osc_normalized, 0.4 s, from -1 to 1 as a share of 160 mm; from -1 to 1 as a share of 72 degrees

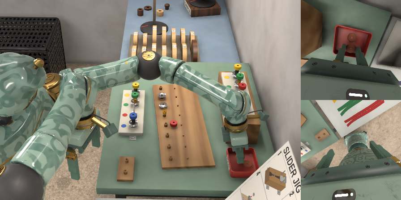R 348 32 231, 0 0 -100, 0 -100 0, 110. L 703 362 47, 19 5 -98, 30 -95 1, 30. Base. Camera 746 -656 1014, -25 75 -61, 95 32 1

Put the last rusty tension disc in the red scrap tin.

[0.000, 0.000, 0.000, 0.000, 0.000, 0.000, -1.00, -0.001, 0.002, -0.130, 0.000, 0.000, 0.000, 0.74, 0.000, 0.000, 0.000]
